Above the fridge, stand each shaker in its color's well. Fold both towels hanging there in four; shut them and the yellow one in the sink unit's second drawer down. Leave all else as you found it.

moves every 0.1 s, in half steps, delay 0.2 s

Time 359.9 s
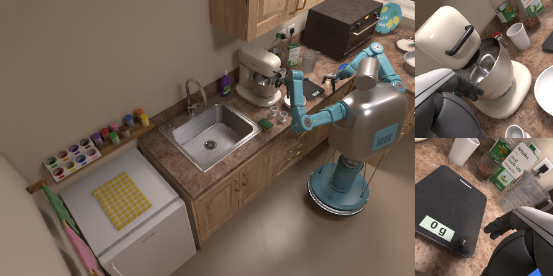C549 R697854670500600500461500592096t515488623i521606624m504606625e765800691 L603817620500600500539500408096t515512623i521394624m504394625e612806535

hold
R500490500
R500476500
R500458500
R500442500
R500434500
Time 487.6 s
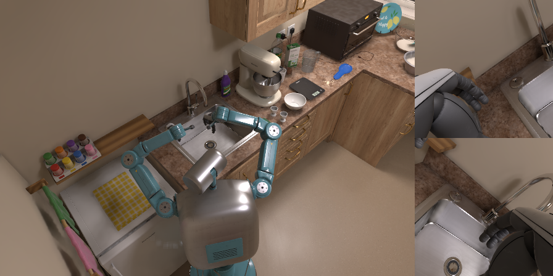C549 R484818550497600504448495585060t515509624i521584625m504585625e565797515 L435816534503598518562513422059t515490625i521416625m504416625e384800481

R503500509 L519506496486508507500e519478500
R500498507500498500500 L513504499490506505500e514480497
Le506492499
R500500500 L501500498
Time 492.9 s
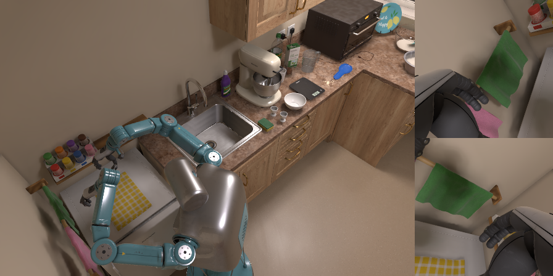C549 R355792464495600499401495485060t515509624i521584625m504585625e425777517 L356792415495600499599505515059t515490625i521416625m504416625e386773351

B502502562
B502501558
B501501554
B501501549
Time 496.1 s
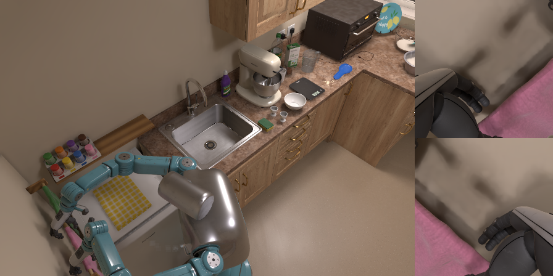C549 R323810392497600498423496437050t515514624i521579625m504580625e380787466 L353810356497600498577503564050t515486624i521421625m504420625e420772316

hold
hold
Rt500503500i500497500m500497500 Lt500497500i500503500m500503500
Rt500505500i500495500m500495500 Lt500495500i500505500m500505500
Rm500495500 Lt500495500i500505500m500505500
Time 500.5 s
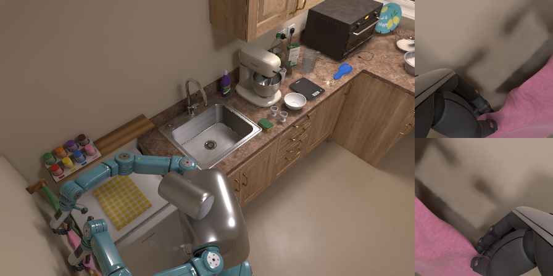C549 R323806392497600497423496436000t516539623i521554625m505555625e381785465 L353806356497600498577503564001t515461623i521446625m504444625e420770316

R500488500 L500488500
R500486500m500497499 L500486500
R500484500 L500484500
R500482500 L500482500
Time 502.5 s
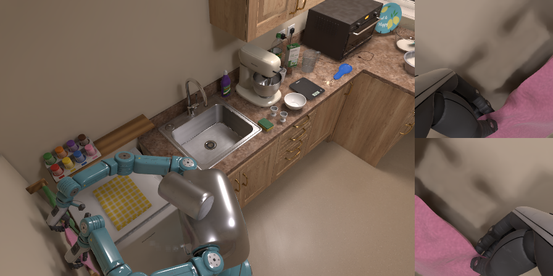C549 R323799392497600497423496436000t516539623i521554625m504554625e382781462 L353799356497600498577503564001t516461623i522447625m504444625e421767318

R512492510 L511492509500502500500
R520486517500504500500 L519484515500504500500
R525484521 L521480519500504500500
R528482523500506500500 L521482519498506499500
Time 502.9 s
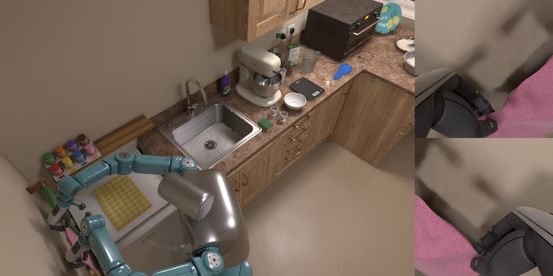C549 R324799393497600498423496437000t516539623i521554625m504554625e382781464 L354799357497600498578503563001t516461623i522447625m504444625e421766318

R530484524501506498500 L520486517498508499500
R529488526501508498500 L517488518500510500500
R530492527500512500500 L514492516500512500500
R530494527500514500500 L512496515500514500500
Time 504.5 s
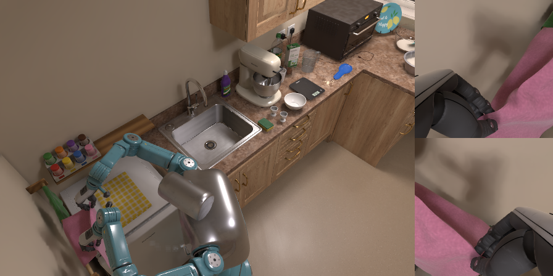C549 R349794414496600499406496465000t515539623i521554625m504554625e387777489 L365794369497600498594504535001t516461623i522447625m504444625e424765316

hold
hold
hold
hold
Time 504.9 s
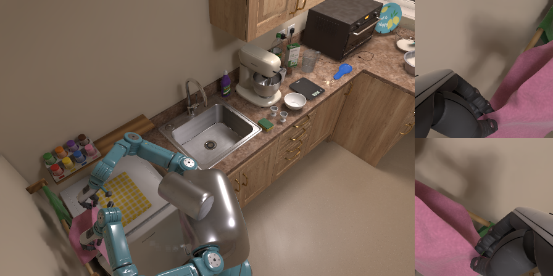C549 R350794415497600499405497468000t515539623i521554625m504554625e387777489 L366795370497600498594504533001t516461623i522447625m504444625e424765316

hold
hold
B499500500
B492496498
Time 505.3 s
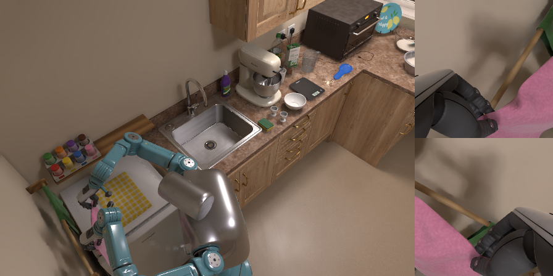C549 R350794415497600499405497467000t515539623i521554625m504554625e387777489 L365795370497600498594504533001t516461623i522447625m504444625e424765316

B480490493
B466484488
R506496509499500502500 B456480485
B451478484
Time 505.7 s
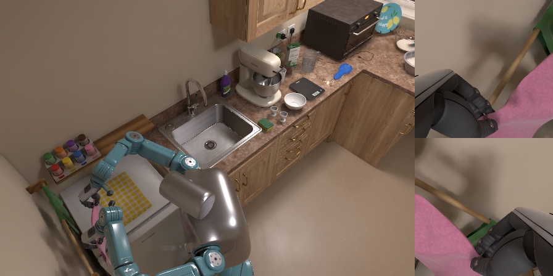C549 R353795418498600500405498468000t515539623i521554625m504554625e391777493 L368795373497600499595503532001t516461623i522447625m504444625e426765319

B451478484
B456480485
B466485488
B479491493
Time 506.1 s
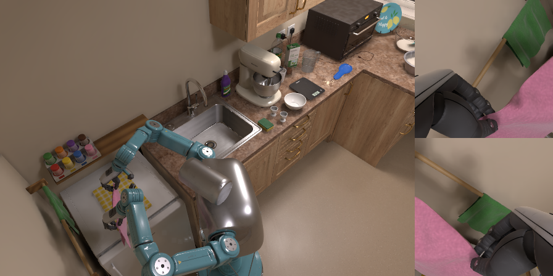C549 R373794439497600499404497473000t515539623i521554625m504554625e414777511 L385794393497600498596504527001t516461623i522447625m504444625e440765336

B493497497
B501501493
L495502497 B504504484
R502500501 B505506472
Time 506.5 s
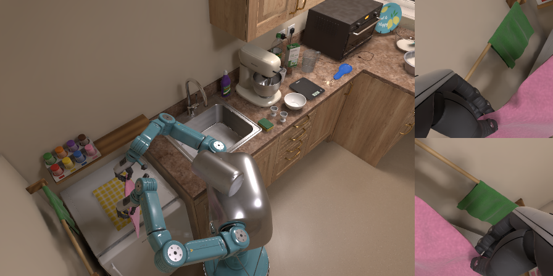C549 R383794449496600499403496475000t515539623i521554625m504554625e426777520 L395794403496600498597504525001t516461623i522447625m504444625e448765344

B507508462
B508509452
Rt501508498 B509511444
B510512437
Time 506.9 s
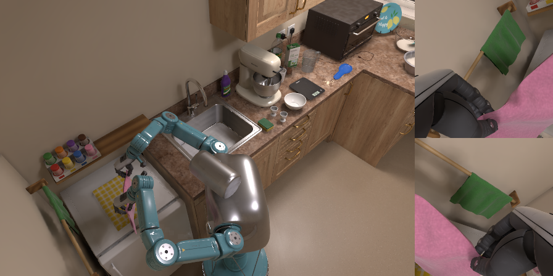C549 R383794457497600500401497483000t515539623i521554625m504554625e431777524 L390794410496600499598504517001t516461623i522447625m504444625e439765347

B511513432
Ri499492497 B512514428
B513515425
B513515424
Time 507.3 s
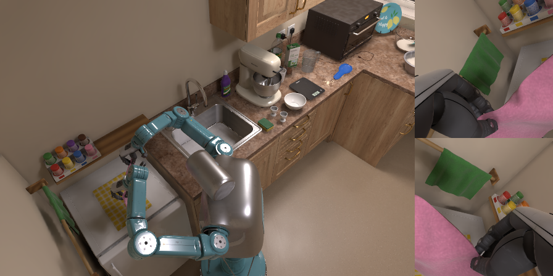C549 R386794476497600500400497502000t515539623i521554625m504554625e446777533 L384794429496600500600504498001t516461623i522447625m504444625e420765357

B513515425
B513514427
B512513431
B511512437
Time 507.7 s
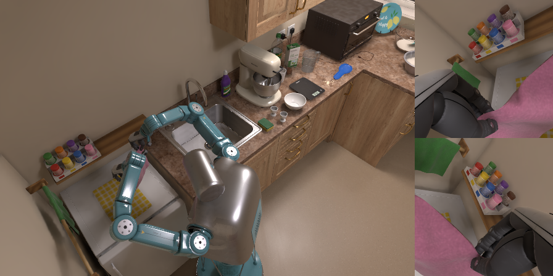C549 R394795498497600501403497526000t515539623i521554625m504554625e466777539 L381795452496600500597504475001t516461623i522447625m504444625e399765375

B510511444
B508510451
B506508460
B505506471
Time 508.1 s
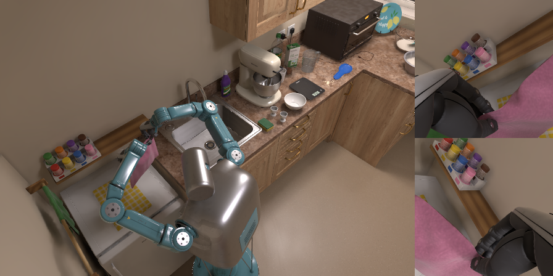C549 R405795515497600502411497545000t515539623i521554625m504554625e484777541 L383795473496600501590504456001t516461623i522447625m504444625e385765393

B503504482
hold
hold
hold
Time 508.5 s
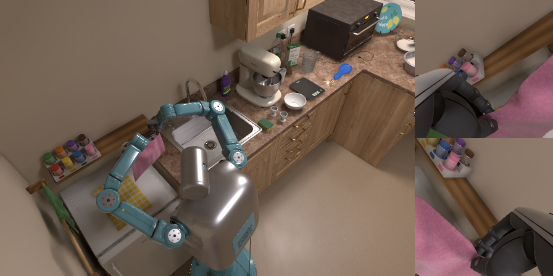C549 R411795523497600502415497553000t515539623i521554625m504554625e492777541 L386795483497600501585504447001t516461623i522447625m504444625e380765403

hold
hold
hold
hold
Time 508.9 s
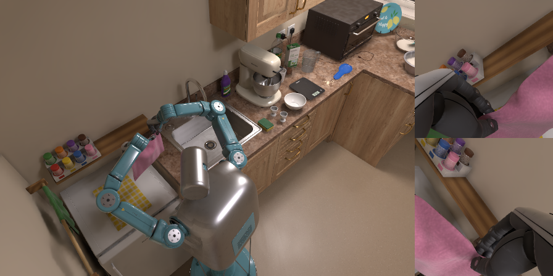C549 R411795522497600502415497553000t515539623i521554625m504554625e492777541 L386795482497600502585504447001t516461623i522447625m504444625e380765403

hold
hold
hold
hold
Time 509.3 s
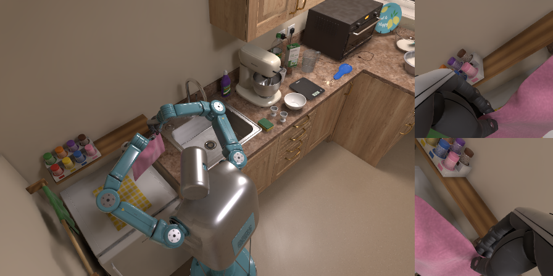C549 R411795522497600502415497553000t515539623i521554625m504554625e492777541 L386795482497600502585504447001t516461623i522447625m504444625e380765403

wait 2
R500506493500502500500 L496506495500502500500
R500514486500504500500 L493514488500506500500
R497524475500508500500 L488526482500508500500
R496532466500510500500 L484534477500510500500
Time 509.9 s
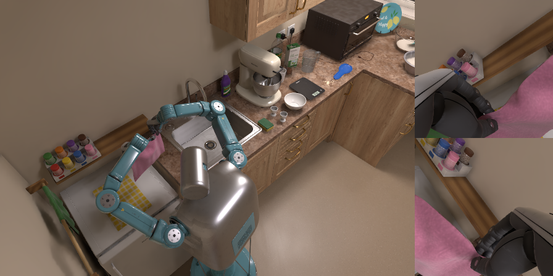C549 R411795521497600502416497554000t515539623i521554625m504554625e492777541 L386795482497600501584504446001t516461623i522447625m504444625e380765402

R497534465500512500500 L480536475500512500500
R497534465500512500500 L480536475500514500500
R497534465500512500500 L481536474500514500500
R498536463500512500500 L481536474500512500500
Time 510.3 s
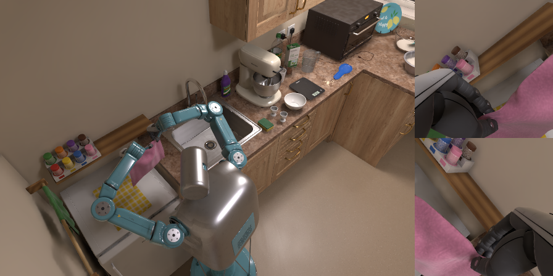C549 R411802515497600502420497560000t515539623i521554625m504554625e489778540 L382802477497600502580504440001t516461623i522447625m504444625e375770396

R498536463500512500500 L481536474501512498500
R497534465500512500500 L480536475500512500500
R495534463500510500500 L480538475498512499500
R495534463500510500500e476490482 L482538476498512499500
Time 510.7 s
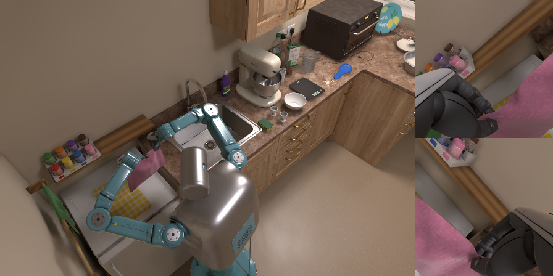C549 R410810507497600502426496567000t515539623i521554625m504554625e483779538 L378810472497600503574504432001t516461623i522447625m504444625e371777388

R498534463500512500500e476482478 L481536474500512500500e492524457
R497534465500512500500e474488478 L481536474500512500500e495522456
R496536466500512500500e472492477 L482538479500510500500
R495538471500510500500e476488478 L484542485500508500500
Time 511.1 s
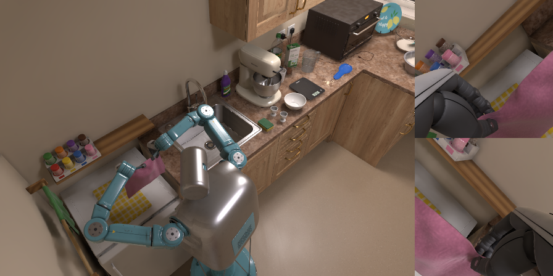C549 R409817499497600503432496573000t515539623i521554625m504554625e478778534 L374818466497600502567504426001t516461623i522447625m504444625e368783379

R494542480500506500500e483498486 L487544491500506500500
R493544488498504499500 L488544497
R491548496 L486546503500502500500
R487546501500502500500 L484544506
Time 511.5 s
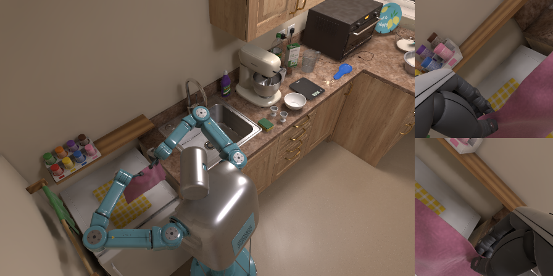C549 R408826494498600503437496577000t515539623i521554625m504554625e472776529 L370827463498600503563504422001t516461623i522447625m504445625e367788373

R484544511 L482538512
R481540519502500501500 L481534521502500501500
R479536525 L480536527
R478536526501500503500 L478536526502500501500
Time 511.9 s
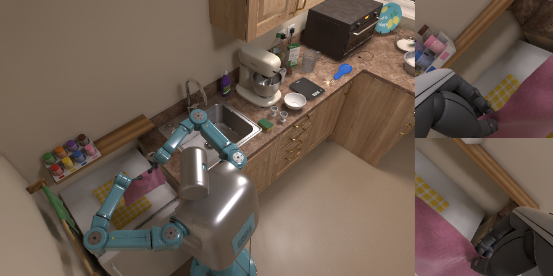C549 R405835495498600503438496578000t515539623i521554625m504554625e469781529 L367836465498600503562504422001t516461623i522447625m504445625e367793373

R477536528 L478534526503500502500e499510521
R479534529502500501500 L477530528
R479532529503500502500 L477530528
R476534530 L477530528502500501500
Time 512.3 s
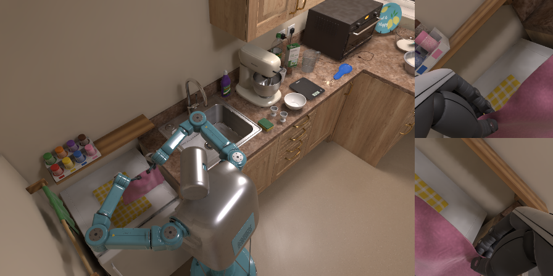C549 R400843501497600504438495578000t515539623i521554625m504554625e469786530 L362844471497600504562505422001t516461623i522447625m504445625e366796377

R476532530 L477530528
R477532528502500501500 L477530528503500502500
R476532530 L477530528
R477534528501500503500 L474530529
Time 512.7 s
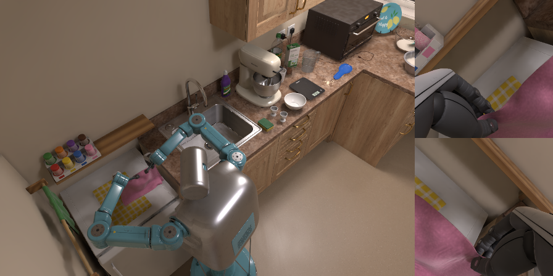C549 R395850507496600505438494578000t515539623i521554625m504554625e469790531 L357850478496600505562506422001t516461623i522447625m504445625e366800382

R476532530502500504500 L476530530502500501500
R476532530 L477530528502500504500
R477532528 L477530528
R477534528502500501500 L476530530
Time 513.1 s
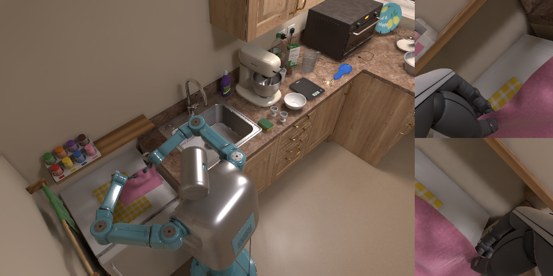C549 R390857514495600506438492578000t515539623i521554625m504554625e468795531 L352856484495600506562508422001t516461623i522447625m504445625e366804388

R476532530 L476530530502500501500
R476532530502500504500 L476530530503500502500e507512530
R477532528 L477530528
R477532528 L477530528
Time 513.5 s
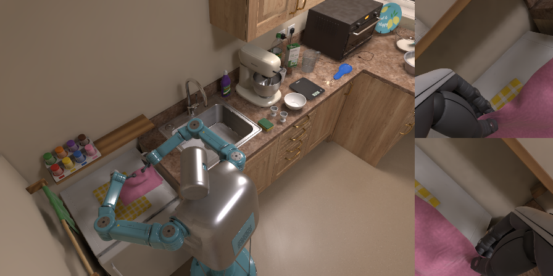C549 R385864520494600507438491578000t515539623i521554625m504554625e466799530 L347863490494600507562509422001t516461623i522447625m504445625e367808394

R476534530502500501500 L477530528502500501500
R476534530 L476528530503500502500
R476532530503500502500 L476528530503500502500
R476528530e495530490 L476526530
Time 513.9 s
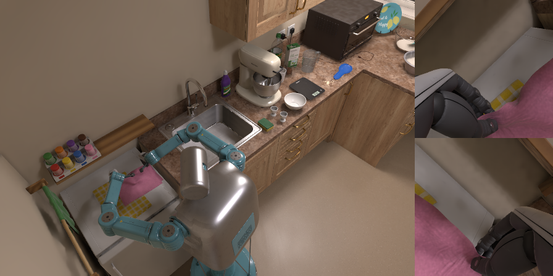C549 R380871526493599508438489578000t515539623i521554625m504554625e464804529 L342870497493599508562511422001t516461623i522447625m504445625e369811401

R475526531 L475526531502500501500
R474524533502500501500 L474522533503500502500
R475520531502500504500 L476518530
R478516526 L478514526
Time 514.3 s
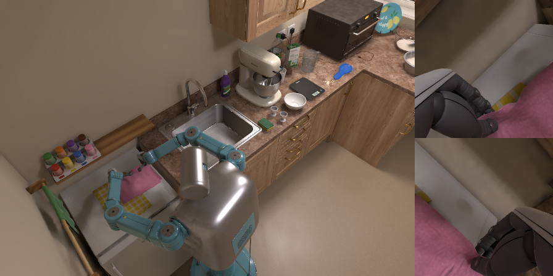C549 R374877533493599510438488578000t515539623i521554625m504554625e462810526 L337875503493599510562512422001t516461623i522447625m504445625e373815409

R485512519 L484510521501500503500
R488508511 L490508512
R494504506502500501500
hold
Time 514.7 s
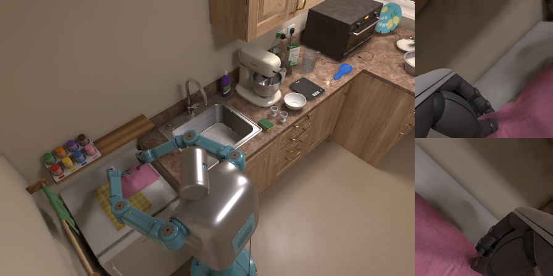C549 R370881538492599510438487578000t515539623i521554625m504554625e460814523 L333878509491599511562514422001t516461623i522447625m504445625e378818418

hold
L499500502
hold
hold
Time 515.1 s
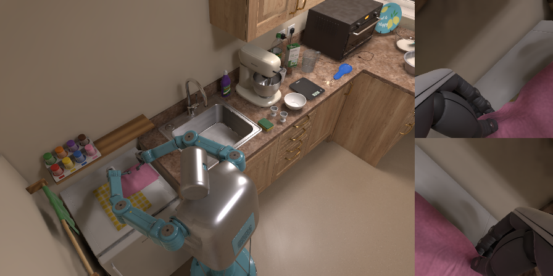C549 R370881539491599511439486578000t515539623i521554625m504554625e459814522 L332878509491599511562514423001t516461623i522447625m504445625e379818419

hold
R499500502i500493497
R498500503t501502499i500499499m500501500 L499500502t500497499i499501499m500498500
R498500503t500491500i500510500m500511500 L497500505t499509500i500490500m500490500
R495500504t500483501i500517500m500517500 L496500507t499517501i500482500m500486500
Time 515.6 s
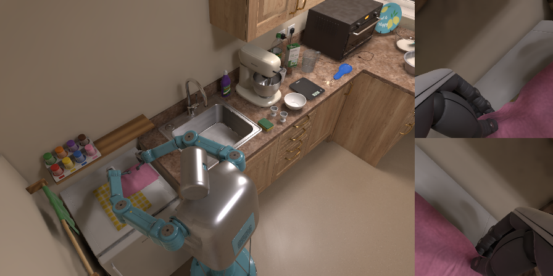C549 R370881539491599511439486578000t515539623i521554625m504554625e459814522 L332878509491599511562514423001t516461623i522447625m504444625e379818420

R494500506t500483501i500516500 L494500506t499517501i500483500m500486500
R494500506m500509500 L496500507
R496498507 L496498507i500496500
R496498507 L496498507
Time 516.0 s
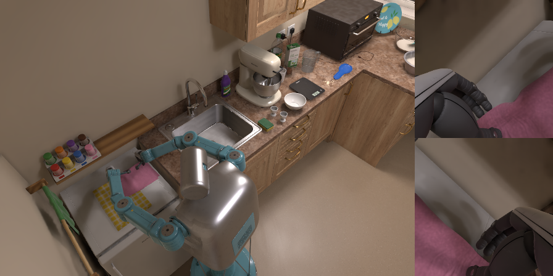C549 R369881540491599511439486578031t515524624i521570625m504570625e458814521 L331878510491599511562514423032t515476624i521430625m504430625e381819422

R496496507 L494496506
R497494505 L495494504
R495488504 L497488505
R497482505 L497482505
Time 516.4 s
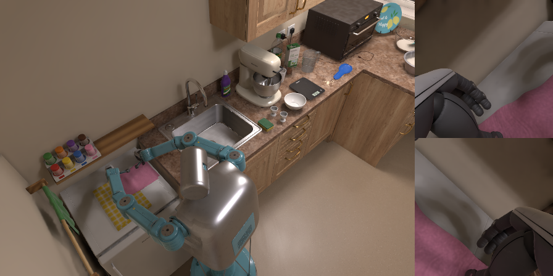C549 R368880541491599511439486578036t515521624i521572625m504573625e458815520 L330878511491599511562514423037t515479624i521428625m504427625e384819425

R498474503 L496474502
R500468500 L500468500
R503462495 L503462495
R507462493 L505462492
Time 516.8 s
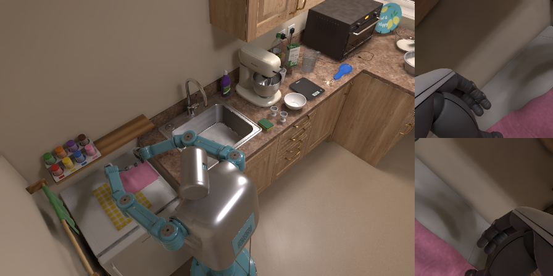C549 R367876542491599511439486578036t515521624i521572625m504573625e458813521 L330873512491599511562514422037t515479624i521428625m504427625e384817426

R505474496 L504476493
R501492498
hold
hold
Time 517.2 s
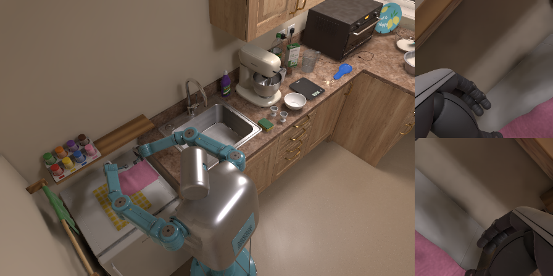C549 R368870541491599511439486578036t515521624i521572625m504573625e459808523 L331867511491599511562514423037t515479624i521428625m504427625e380813422

R509490497 L507494497500506500500t500503500i500496500m500497500
R523478494 L516486494498512499500t500504500m500496500e484486480
R538464489 L526478489497520498500e480480465
R549456487 L535474482498526496500
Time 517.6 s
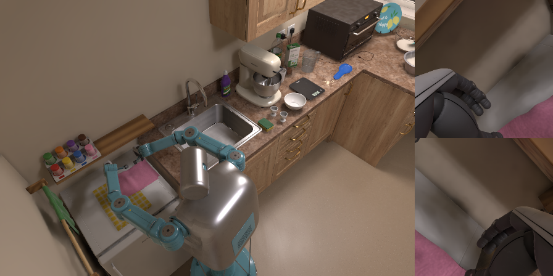C549 R369868541491599511439486578036t515521624i521572625m504573625e460808524 L332866511491599511559514421040t515480624i521425625m504426625e379813421

R555450485 L539470480498528496500
R556448484499500497500 L538472482497528498500
R557450485 L538474486497528498500
R558454487498498499500 L538478489497528498500
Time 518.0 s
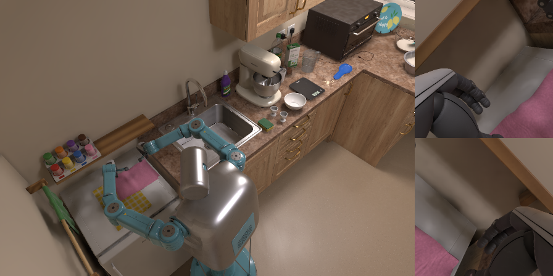C549 R380859537491599511438485577036t515521624i521572625m504573625e468801532 L339861507495599510544511411044t515483624i521424625m504423625e374810413

R562458492498498499500 L537484495496528502500
R565460495498498496500 L536488504497528505500
R567462496498498496500 L535492508497528505500
R566464497 L534494510498528506500
